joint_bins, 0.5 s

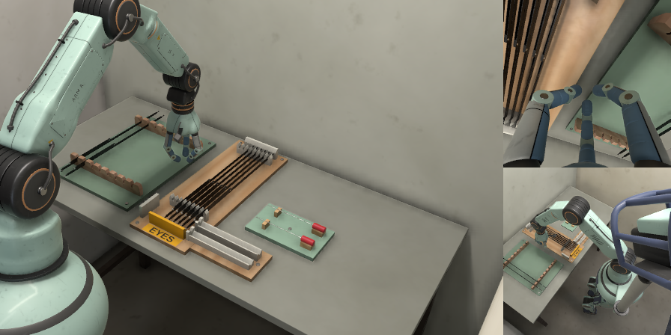R joints 11 41 92 2 40 -86, 523 -106 68, 0 0 -100, 29 96 0, 20, tips 0 -18 146, 16 9 146, -16 9 147. Torso joints 284. Base. Camera -729 -626 989, 79 20 -58, 28 -96 5

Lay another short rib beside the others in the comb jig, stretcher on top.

85 135 112 119 137 178 37 128 128 128 128 128 128 128 128 128 128 128 128 128
